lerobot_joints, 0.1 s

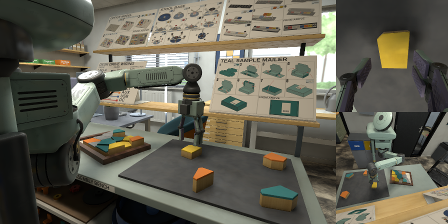R joints -37 111 79 102 67 96 -54, 673 -148 80, -1 1 -100, -25 -97 0, 65. Torso joints 582. Base. Camera 11 -396 310, 87 45 -18, 46 -89 1
{"j1.pos": -36.7, "j2.pos": 111.2, "j3.pos": 79.0, "j4.pos": 102.1, "j5.pos": 66.7, "j6.pos": 96.1, "j7.pos": -54.3, "grip.pos": 54, "t1.pos": 581.7, "forward.pos": 0.0, "left.pos": 0.0, "turn_left.pos": 0.0}

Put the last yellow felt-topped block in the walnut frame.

{"j1.pos": -36.6, "j2.pos": 110.5, "j3.pos": 79.8, "j4.pos": 102.9, "j5.pos": 67.6, "j6.pos": 94.8, "j7.pos": -54.9, "grip.pos": 54, "t1.pos": 581.7, "forward.pos": 0.0, "left.pos": 0.1, "turn_left.pos": 0.0}
